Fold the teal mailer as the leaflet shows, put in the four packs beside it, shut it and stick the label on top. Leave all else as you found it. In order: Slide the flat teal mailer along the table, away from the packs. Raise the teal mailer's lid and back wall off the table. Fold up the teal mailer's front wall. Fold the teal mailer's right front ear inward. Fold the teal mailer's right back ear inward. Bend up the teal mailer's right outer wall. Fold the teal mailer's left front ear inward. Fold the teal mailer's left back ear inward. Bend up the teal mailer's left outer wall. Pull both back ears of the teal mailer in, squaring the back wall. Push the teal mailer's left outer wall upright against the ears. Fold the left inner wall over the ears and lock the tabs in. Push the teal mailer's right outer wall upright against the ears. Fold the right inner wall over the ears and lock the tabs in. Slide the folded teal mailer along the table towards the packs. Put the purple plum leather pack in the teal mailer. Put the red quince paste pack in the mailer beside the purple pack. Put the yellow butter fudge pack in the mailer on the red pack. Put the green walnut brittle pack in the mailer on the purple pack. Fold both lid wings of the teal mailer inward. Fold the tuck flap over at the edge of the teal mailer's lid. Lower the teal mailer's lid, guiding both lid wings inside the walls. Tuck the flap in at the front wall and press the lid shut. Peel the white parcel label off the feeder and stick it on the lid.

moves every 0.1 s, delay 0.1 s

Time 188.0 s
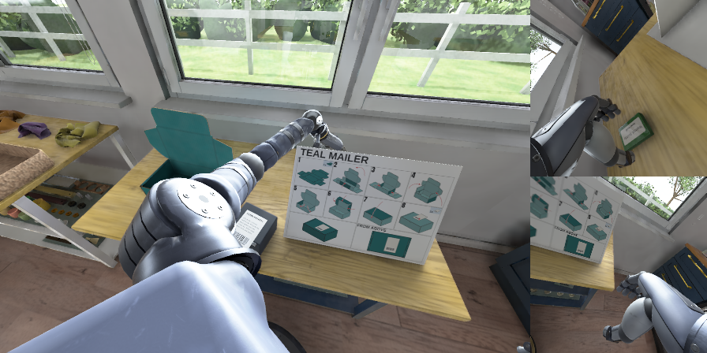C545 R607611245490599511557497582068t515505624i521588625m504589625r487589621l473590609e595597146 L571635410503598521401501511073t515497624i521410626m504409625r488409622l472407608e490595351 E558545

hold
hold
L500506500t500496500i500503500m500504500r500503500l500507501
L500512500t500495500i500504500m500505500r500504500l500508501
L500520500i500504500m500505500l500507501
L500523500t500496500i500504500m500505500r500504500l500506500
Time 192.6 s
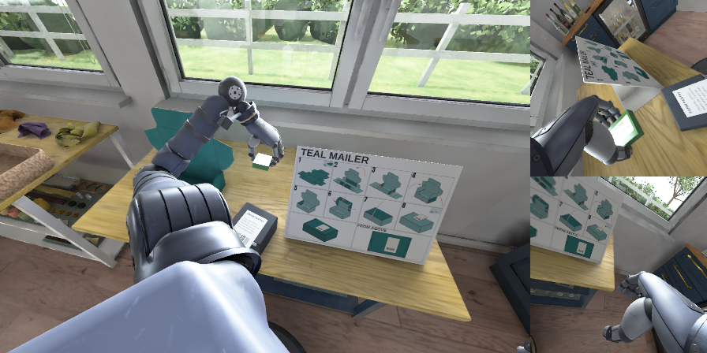C545 R607611245490599511557497582068t515505624i521588625m504589625r487589621l473590609e595598146 L499603363489599504405488528048t515487625i521425625m504424625r488425621l473428609e428595334 E558545

L506522450488512510500
L507523449489513510500
L507522450489512509500
L511518454490509508500
L522508464494501503500
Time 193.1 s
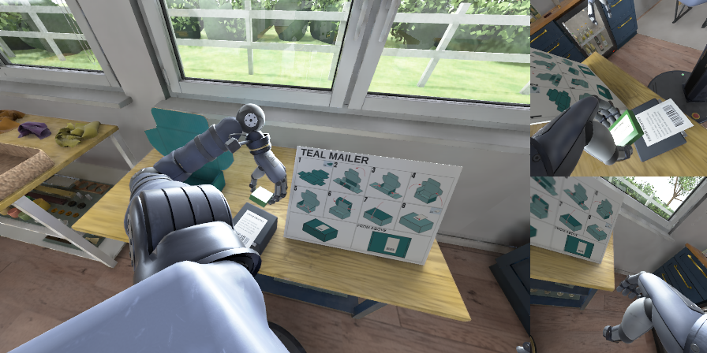C545 R607612245490599511557497582068t515505624i521588625m504589625r487589621l473590609e595598145 L501615336470595489417479551048t515487625i521425625m504424625r488425621l473428609e428593336 E558545

L534498474499493498500
L544491482502487495500
L549487487504484493500
L549485489505483492500
L546485490504483492500e527493519
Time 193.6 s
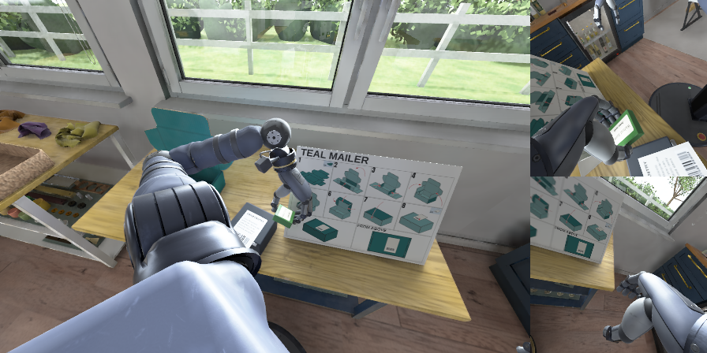C545 R607612245490599511557497582068t515505624i521588625m504589625r487589621l473590609e595598145 L519613324474596486410482539048t515487625i521425625m504424625r488425621l473428609e435587345 E558545

L547486490504483491500e538513513
L550485489505482491500e550526509
L551484488505482492500e559527506
L550485488505483492500
L541488490504486493500
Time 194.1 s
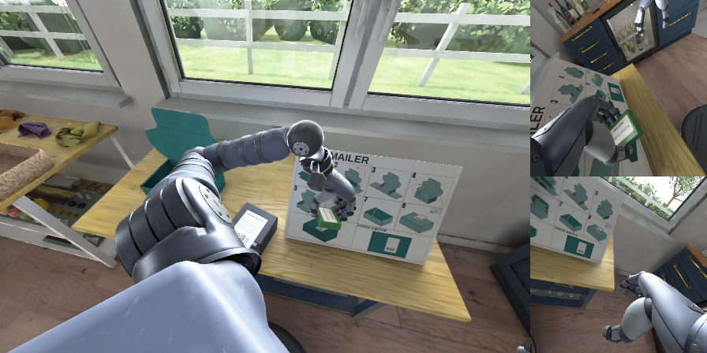C545 R607611245490599511557497582068t515505624i521588625m504589625r487589621l473590609e595598145 L548605317493599490400494504048t515487625i521425625m504424625r488425621l473428609e465595352 E558545

L528491493503490495500
L514495496502495497500
L504498499
L500499500500499499500
hold
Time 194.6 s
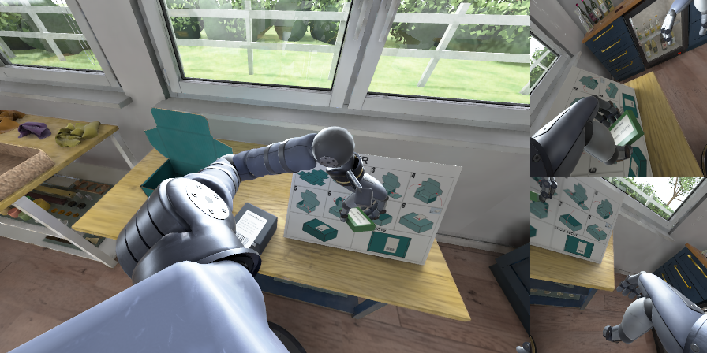C545 R607612245490599511557497582068t515505624i521588625m504589625r487589621l473590609e595598145 L558602315500600493400500492048t515487625i521425625m504424625r488425621l473428609e476597351 E558545

hold
hold
B499500497
B496500492
Lt501491499i499505499r500501500 B492500485
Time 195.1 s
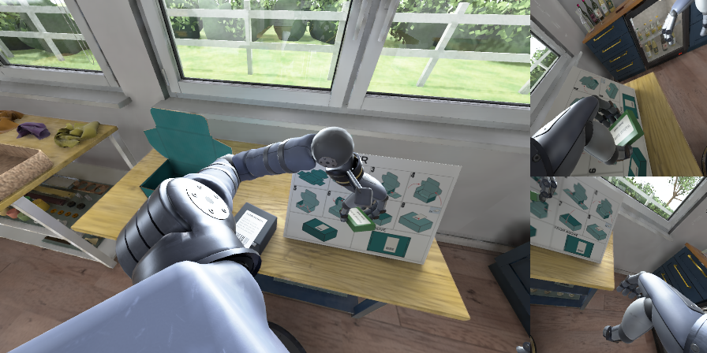C545 R607612244490599511557497582068t515505624i521588625m504589625r487589621l473590609e595597145 L558602315501600493400500491048t515487625i521425625m504424625r488425621l473428609e475597351 E558545

B487500479
B483500474
R499499499 B480500470
B477500464
B473501458
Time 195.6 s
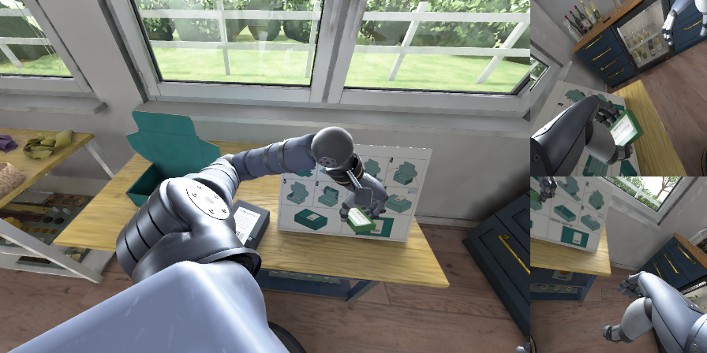C545 R607612244490599511557497582068t515505624i521588625m504589625r487589621l473590609e597598148 L558602315501600493400500491047t516486624i520424625m504424625r488426621l473428609e474597352 E558545

L500499499 B470501452
R499499498 B467501448
L500499499 B464501443
L500500500500501500500 B462501437
B461501431
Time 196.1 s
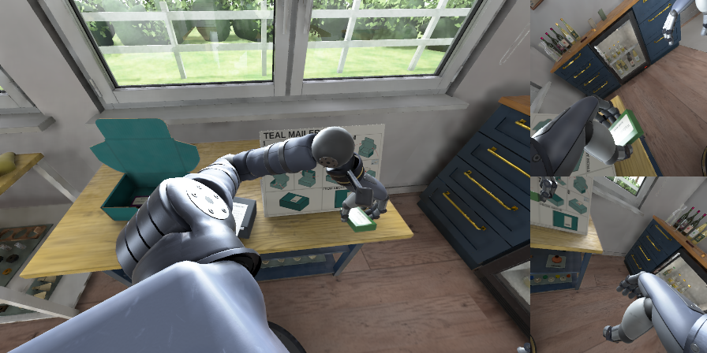C545 R607611244490599511557497582068t515505624i521588625m504589625r487589621l473590609e595597145 L559602315501600493400500492047t516486624i520424625m504424625r488426621l473428609e476597351 E558545

R500500499 B459502426
B457502422
B456502420
B455502418
Lt499492499i500506500 B454503416
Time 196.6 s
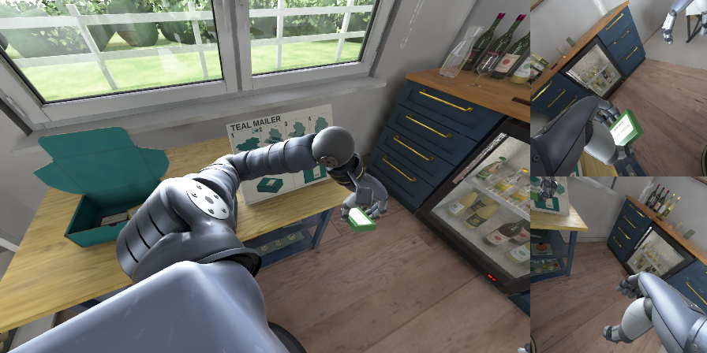C545 R607612244490599511557497582068t515505624i521588625m504589625r487589621l473590609e599597150 L559602315500600493400500492047t516486624i520424625m504424625r488426621l473428609e474597352 E558545

B454503415
L500499499 B455503416
B456503418
B457503419
B458503422
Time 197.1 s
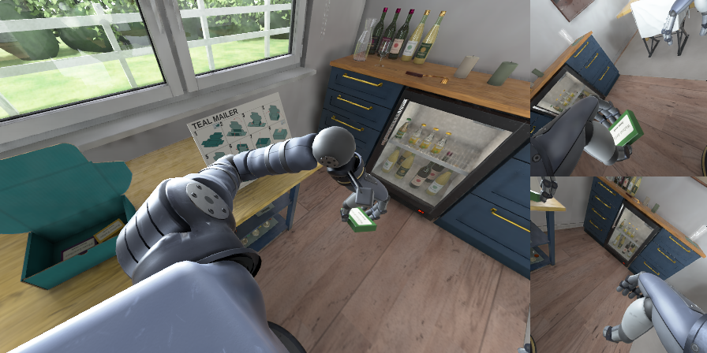C545 R607612244490599511557497582068t515505624i521588625m504589625r487589621l473590609e594597145 L559602315501600493400500492047t515486624i521424626m504424625r488426621l473428609e476597351 E558545

L499500501 B460503425
B462503430
B464503434
B466502440
B469502445
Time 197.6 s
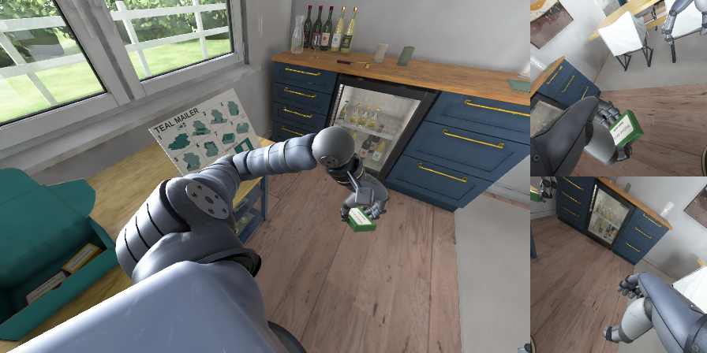C545 R607612244490599511557496582068t515505624i521588625m504589625r487589621l473590609e595597145 L559602315500600493400500492047t515486624i521424626m504424625r488426621l473428609e476597351 E558545

B473502451
R500500501 L500500501 B477502456
B480501464
R500500502 Lt501492499i500505499 B483501471
L499500501 B487501477
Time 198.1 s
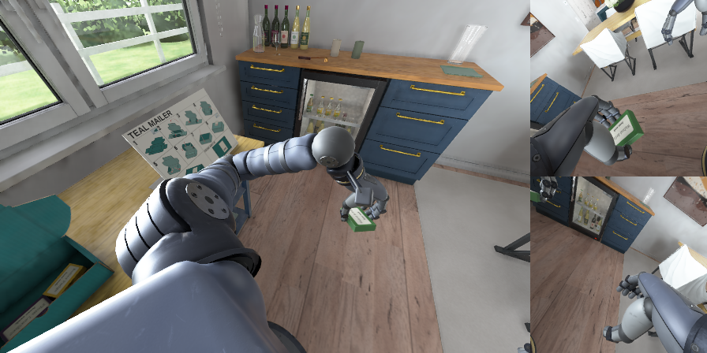C545 R607611244490599511557496582068t515505624i521588625m504589625r487589621l473590609e595597145 L559602315501600493400500492047t515486624i521424626m504424625r488426621l473428609e476597351 E558545

B491501483
L500500501500499500500 B495501490
R501501501 B499501497
B501501502
R500500501 B501501507
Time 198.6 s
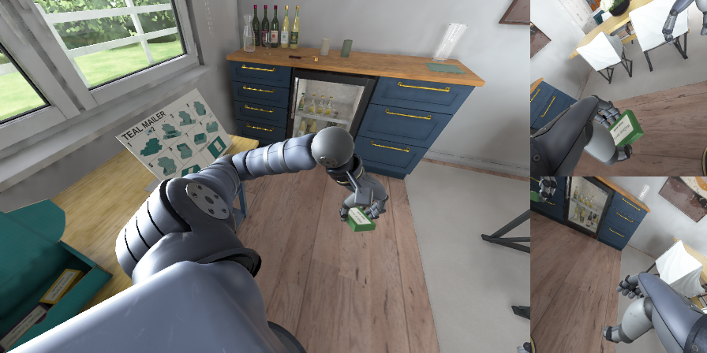C545 R607612245490599511557497582068t515505624i521588625m504589625r487589621l473590609e595598145 L558602315501600493400500491047t515486624i521424626m504424625r488426621l473428609e476597351 E558545

B500501512
B500501519
B500501525
R500500501 L499500501 B500501530
B500501534
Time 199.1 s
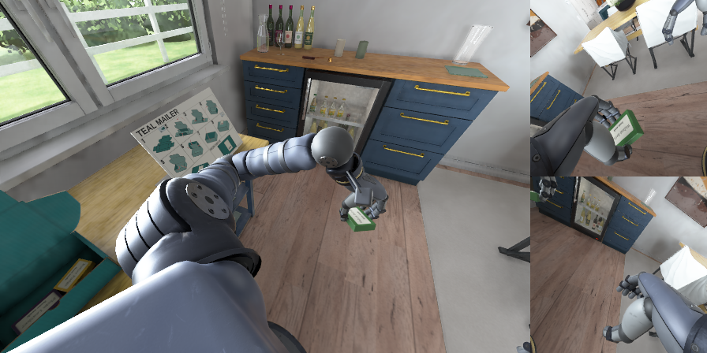C545 R607612245490599511557497582068t515505624i521588625m504589625r487589621l473590609e595598145 L558602315501600493400500491047t515486624i521424626m504424625r488426621l473428609e475597351 E558545

B500501539
R499500500 B499501544
B499501549
B500501554
B500501557
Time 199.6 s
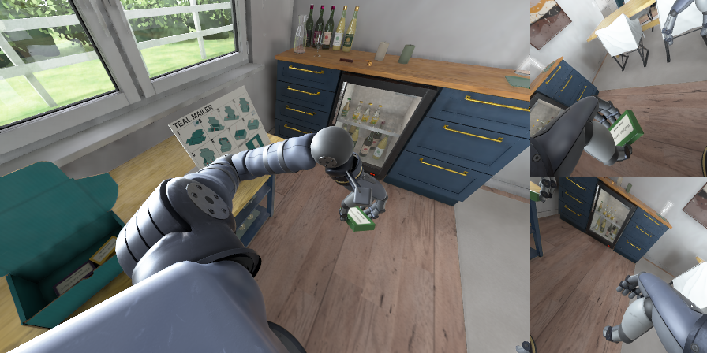C545 R607612245490599511557497582068t515505624i521588625m504589625r487589621l473590609e593598144 L558602315501600493400500491047t515486624i521424626m504424625r488426621l473428609e478597352 E558545

R500500501 B500501560
B499501564
L499499500 B499501568
B499501571
B499501574
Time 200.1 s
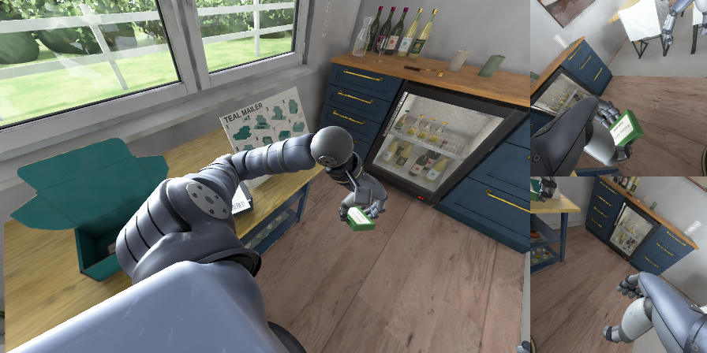C545 R607612245490599511557497582068t515505624i521588625m504589625r487589621l473590609e595598146 L558602315501600493400500491047t515486624i521424626m504424625r488426621l473428609e475597351 E558545

B499501576
B499501579
L499500500 B499501581
B499501583
B499501584
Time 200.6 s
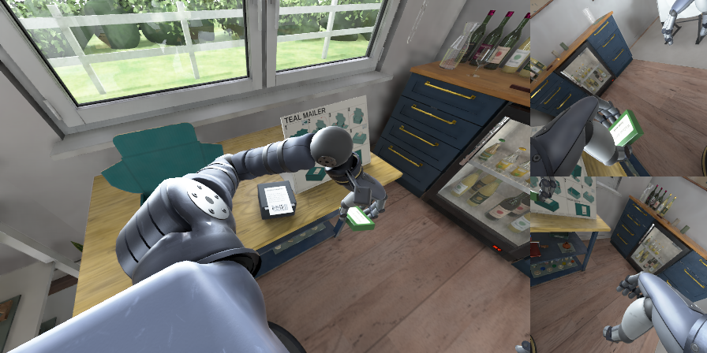C545 R607612245490599511557497582068t515505624i521588625m504589625r487589621l473590609e595598146 L558602315501600493400500491047t515486624i521424626m504424625r488426621l473428609e475597351 E558545

B499501586
B499501587
B499501587
B499502587
B499502587
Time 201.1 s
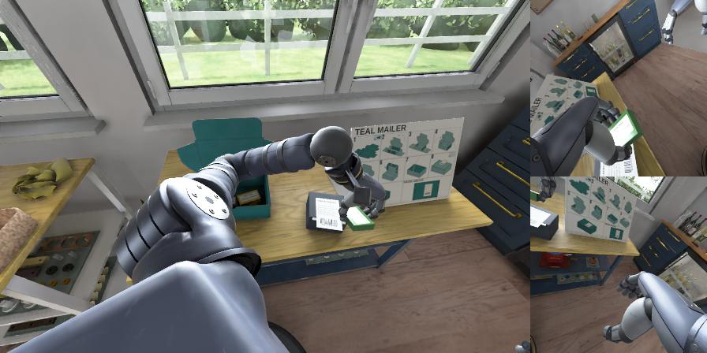C545 R607612245490599511557497582068t515505624i521588625m504589625r487589621l473590609e592598142 L558602315501600493400500491047t515486624i521424626m504424625r488426621l473428609e479597352 E558545

R500500501 Lt502492500 B499502587
B499502586
B499502585
B499502584
B499502582
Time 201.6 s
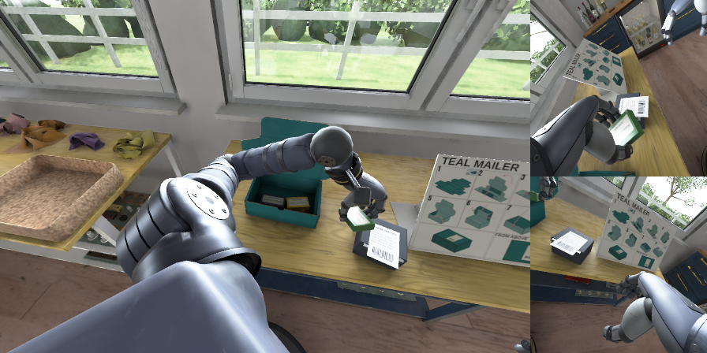C545 R607612245490599511557497582068t515505624i521588625m504589625r487589621l473590609e595598146 L558602315501600493400500491047t516486625i521424626m504424625r488426621l473428609e475597351 E558545

B499502580
B499502578
R500499499 Lt499492499 B499502576
B499502573
B499502569
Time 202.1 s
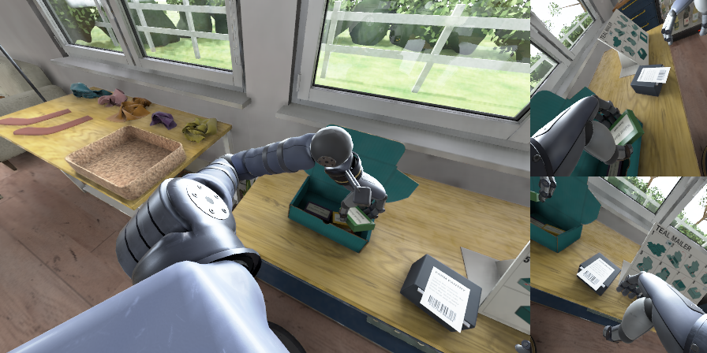C545 R607611245490599511557497582068t515505624i521588625m504589625r487589621l473590609e593598143 L558602315501600493400500491047t516486625i521424626m504424625r488426621l473428609e478597352 E558545

B499502565
B498502561
B498502558
R499500499 B498503556
B498503552
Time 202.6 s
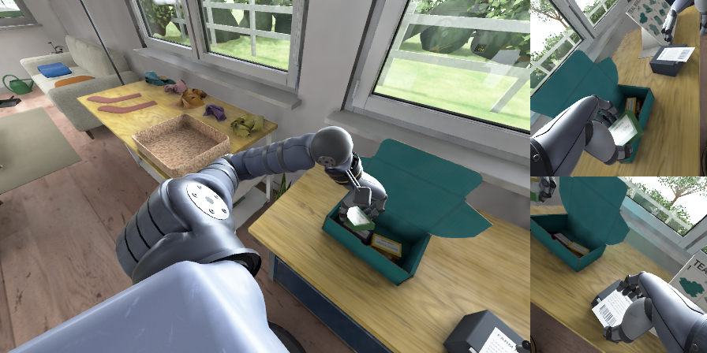C545 R607611245490599511557497582068t515505624i521588625m504589625r487589621l473590609e595598146 L558602315501600493400500491047t515486624i521424626m504424625r488426621l473428609e475597351 E558545

B498503546
L501499499 B498503542
R500500499 B498503538
B498503533
B499503528
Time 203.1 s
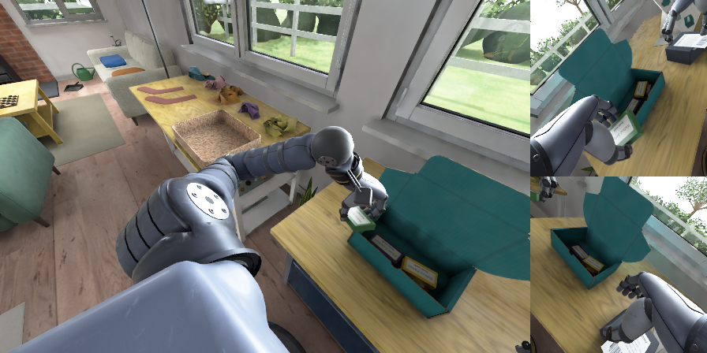C545 R607612245490599511557497582068t515505624i521588625m504589625r487589621l473590609e595598146 L558602315501600493400500491047t515486624i521424626m504424625r488426621l473428609e475597351 E558545

B499503522
B499503517
R501500498 L501500499 B499503512
B499503507
hold
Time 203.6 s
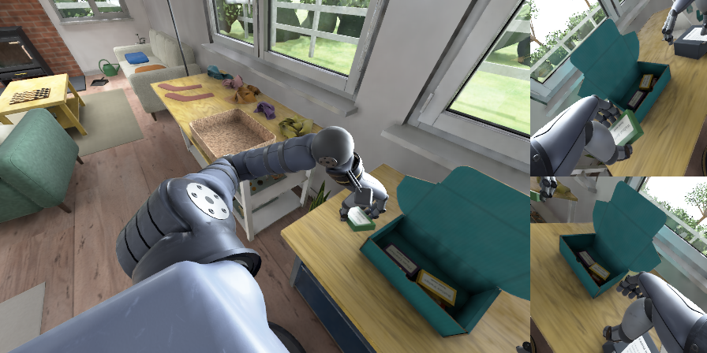C545 R607612244490599511557497582068t515505624i521588625m504589625r487589621l473590609e595597145 L558602315501600493400500491047t515486624i521424626m504424625r488426621l473428609e476597351 E558545

hold
B500500500
E488501
E463503
E430506
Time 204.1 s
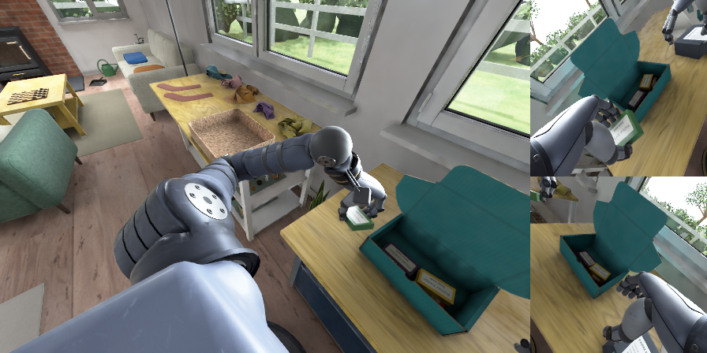C545 R606611247490599510555497584068t515505624i521588625m504589625r487589621l473590609e597597148 L556602316501600493401500489047t515486624i521424626m504424625r488426621l473428609e473597351 E557545

E397509
E372511
E357512
E355512
E367511
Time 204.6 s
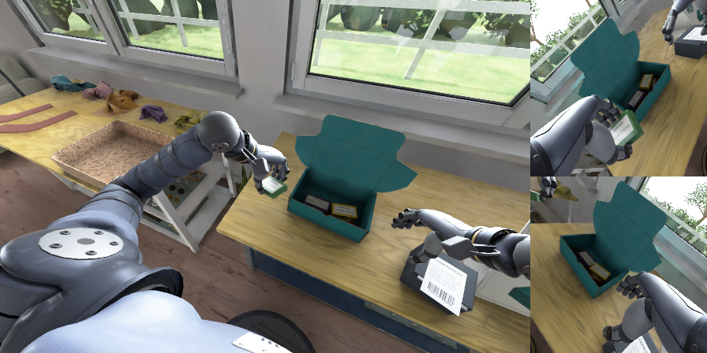C549 R572610310486599502490497599068t515505624i521588625m504589625r487589621l473590609e627596226 L490601332505600495430500429047t515486624i521424626m504424625r488426621l473428609e403596307 E518548

E390510
E424507
hold
hold
hold
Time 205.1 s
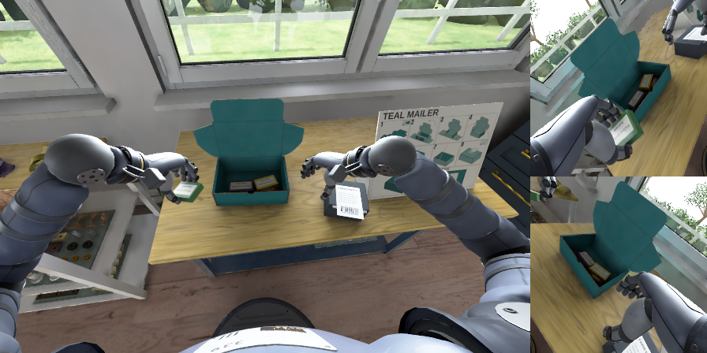C551 R535610332486599496452497588068t515505624i521588625m504589625r487589621l473590609e618596277 L450600320506600498463500407047t515486624i521424626m504424625r488426621l473428609e381595262 E494550

hold
hold
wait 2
L505503506500498501500
L511507514501495503500
L520513526501491506500
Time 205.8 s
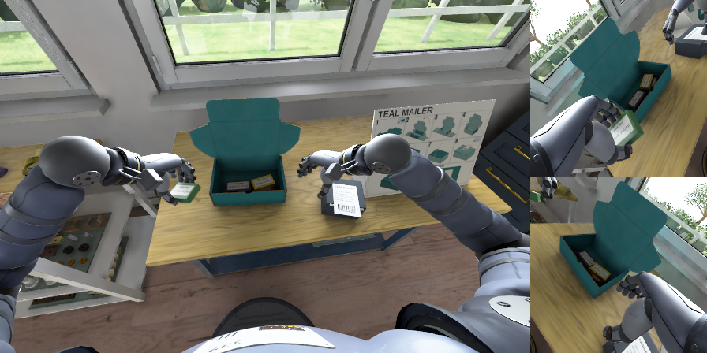C551 R534610332486599496451497587068t515505624i521588625m504589625r487589621l473590609e618596278 L451601322505600498466500406047t515486624i521424626m504424625r488426621l473428609e384597265 E494550

L527518535501488508500
L532521540502487509500
L533522541502486509500
L533522541502485509500
L532523541503486509500
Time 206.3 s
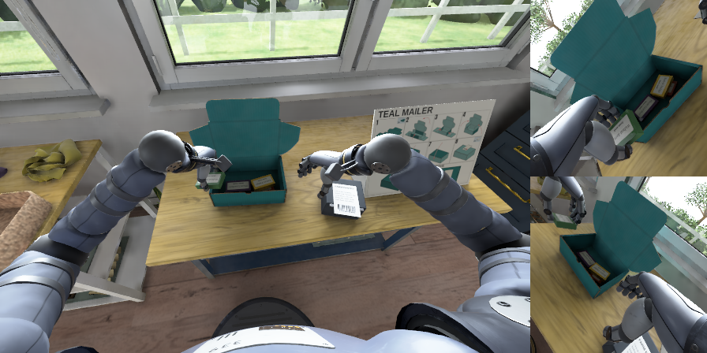C551 R534610332486599496451497587068t515505624i521588625m504589625r487589621l473590609e618596277 L465611341491600499488498401047t515486624i521424626m504424625r488426621l473428609e406601286 E494550

L527526536503488508500
L521530528502490506500
L512536516501494504500
L505540506
L500538501
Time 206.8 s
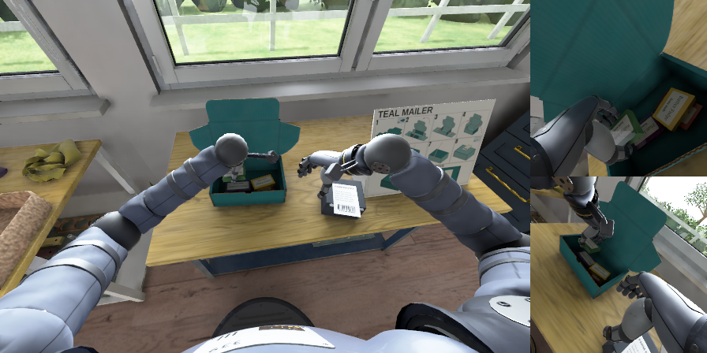C551 R534610332486599496451497587068t515505624i521588625m504589625r487589621l473590609e618596277 L476628355479598499506500400047t515486624i521424626m504424625r488426621l473428609e421604291 E494550

L499531500
L499520500
L500510499t500494499i500504499e497501498
Lt500498500i500501500m500501500
Lt500501500i500499500m500499500r500499500l500499500
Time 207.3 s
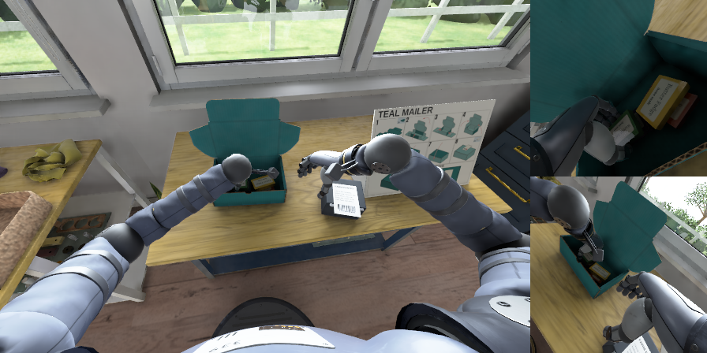C551 R534610332486599496451497587068t515505624i521588625m504589625r487589621l473590609e618596277 L476639355479598500506501400048t515487624i521424625m504424625r488426621l473428609e420607288 E494550

Lt500502500i500498500m500497500r500498500l500497500
Lt500503500i500496500m500496500r500496500l500496500
Lt500504500i500495500m500495500r500495500l500495500
L500499500t500504500i500493500m500494500r500491500l500488500
Lt500502500m500495500
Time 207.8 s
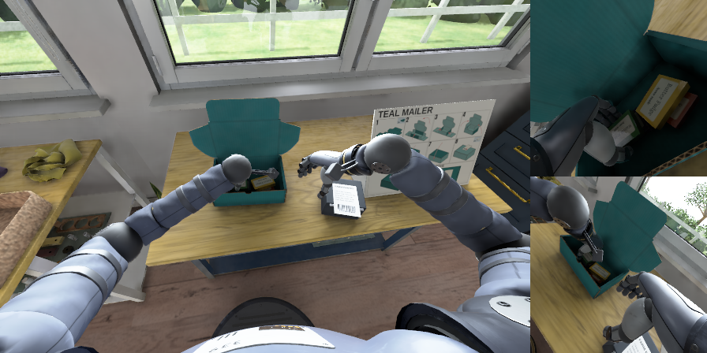C551 R534610332486599496451497587068t515505624i521588625m504589625r487589621l473590609e618596277 L476639355479598500506501400057t515491624i521419626m504419625r488421621l473423609e420607288 E494550

hold
R500500501501499500500t500503500i500498500m500499500r500498500l500499500 L500495500l500497500
R500499502503497500500t501508500i500496500m500498500 L500485499t500499500l500499500
R499499505506495500500t500503500i500499500m500499500 L500473498t500501500i500498500m500498500r500498500l500498500
R499499507508493500500t500499500m500499500 L500462497501502500500
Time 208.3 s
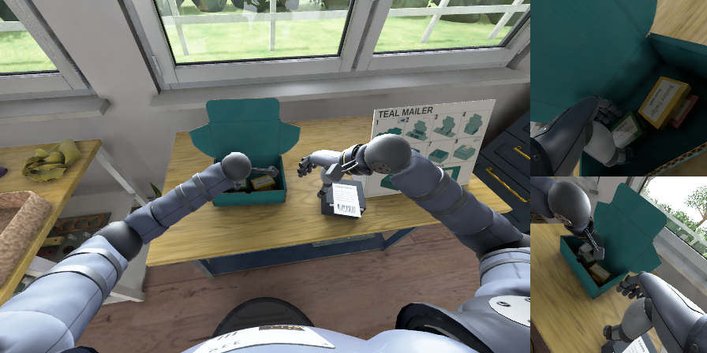C551 R534609332486599498449495586065t515508624i521587625m504588625r487587621l473589609e618595277 L476636355479598500506501400062t515492624i521415625m504415625r488415621l473412609e420606289 E494550

R499498509510491500500i500501500 L498464498502506500500
R499498509511490500500 L495476499504511500500
R499498509511491501500 L494488499505515500500
R499498509511491501500 L492494500506516500500
R499498509511490500500 L492496500507517500500
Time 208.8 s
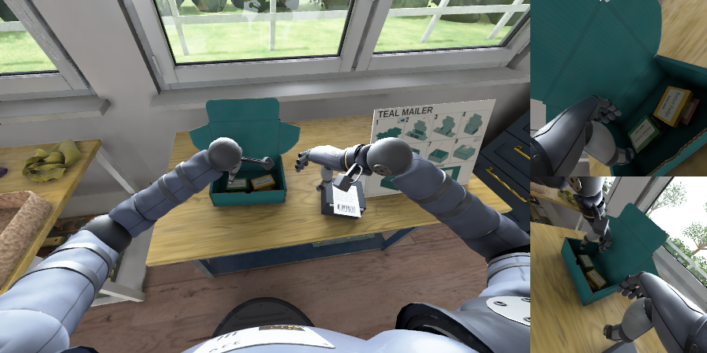C551 R534608338485598515435478573065t515507624i521587625m504587625r487587621l473589609e621594273 L474622355480598510488507401064t515493624i521413626m504413625r488413621l473411609e412602288 E494550

R499499509510490500500 L492496501507518500500e472494487
R499499509510491501500 L492496501507518500500e472492487
R499499509511491501500 L492496501507517500500
R499499509511491500500 L492497500506517500500
R499499510510491500500 L492496500506517500500
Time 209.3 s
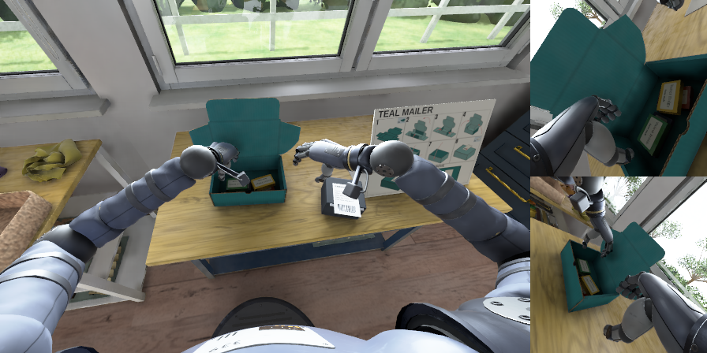C551 R533607344480593531424465555065t515507624i521587625m504587625r487587621l473589609e623593270 L470619356486595528457520412064t515493624i521413626m504413625r488413621l473411609e398598281 E494550

R499499510510490500500 L492496501507517499500
R500499510511490500500 L492496501507518499500
R499499509511490501500 L491497501507518500500
R499500509510490501500 L491496501507517500500
R499499509511491500500 L491496501507517499500
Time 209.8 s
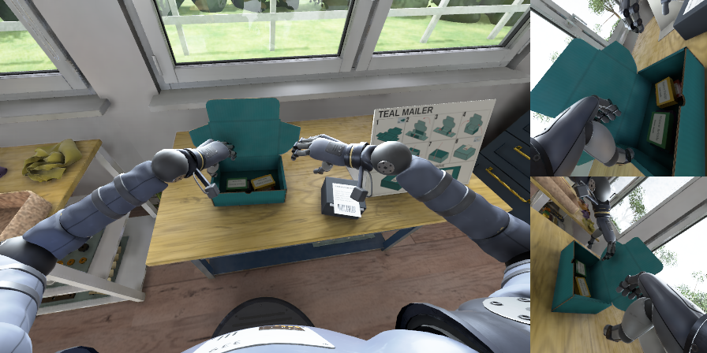C551 R532607349474586543417457535065t515507624i521587625m504587625r487587621l473589609e624591270 L467617357496591542433529432064t515493624i521413626m504413625r488413621l473411609e388594274 E494550

R500499510511491500500 L490496502508517499500
R500499510511491500500 L489495502509516499500
R500499510511490501500 L488495502509516498500
R499499509510490501500 L488495502509516498500
R499499509509492500500 L488495503508514498500
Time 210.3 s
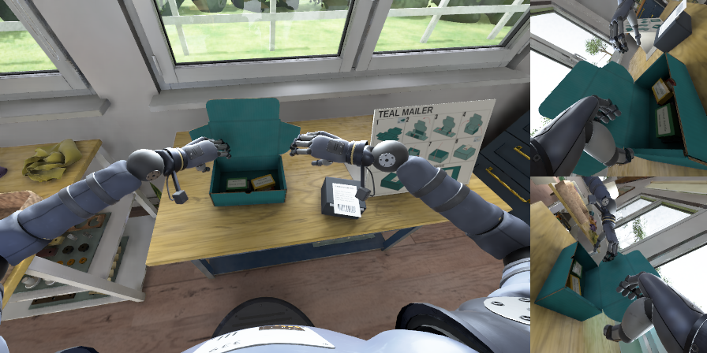C551 R532606355463575555413451508065t515507624i521587625m504587625r487587621l473589609e623593271 L461614358515582555415539464064t515493624i521413626m504413625r488413621l473411609e377581268 E494550

R500500508509492500500 L489496503508513499500e497500494
R500500508510491500500 L490496503508514499500e504521490
R499499510511491500500 L490496502509516498500e508529491
R499499511511491500500 L488494502510516498500e509524494
R500500511510490500500 L487494503511515499500
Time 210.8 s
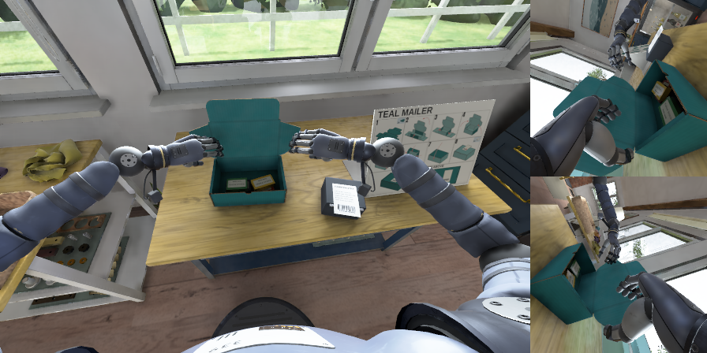C551 R531605360454564561414452485065t515507624i521587625m504587625r487587621l473589609e616600274 L456611360533572561411545494064t515493624i521413626m504413625r488413621l473411609e378589264 E494550

R500499510511490500500 L486493504513514500500
R500499510511491500500 L484493504515512500500
R500499511511491500500 L483492504516511500500
R499500511510491500500 L483492505515511500500
R499500512509491500500 L484492507514510500500
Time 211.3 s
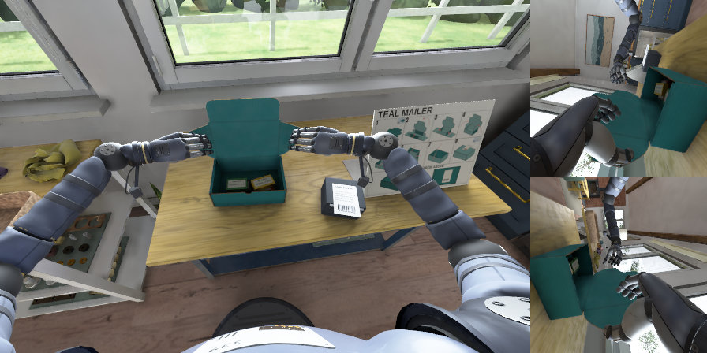C551 R530605366442551563419457460065t515507624i521587625m504587625r487587621l473589609e608606279 L448607362549555568414543526064t515493624i521413626m504413625r488413621l473411609e383596264 E494550

R499500515508492500500 L487493510512508501500
R498499520506496500500 L493496517508505501500
R495500523 L499498523
R490500519 L506500520e511496520
R485500512 L513500514e508497513
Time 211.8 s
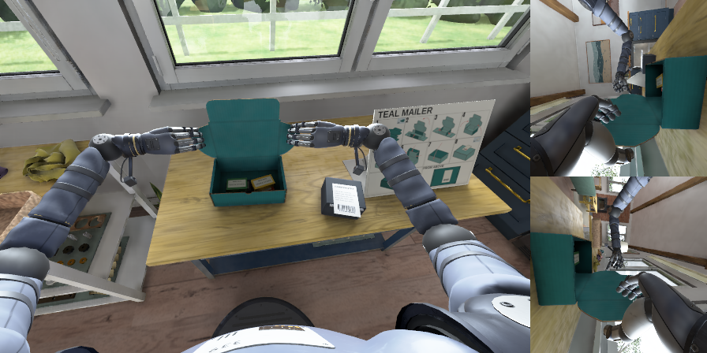C551 R528604376436545563423462449065t515507624i521587625m504587625r487587621l473589609e600606288 L444604371556545570417538541064t515493624i521413626m504413625r488413621l473411609e389596274 E494550

R485499504499501500500 L514499506499499500500e505500506
R487499499497503500500 L513499501498497499500e501502500
R491498496493507500500 L510499497494493499500
R494498494490511500500 L507498494490489499500
R496497491488513501500e517495489 L506497492488486498500
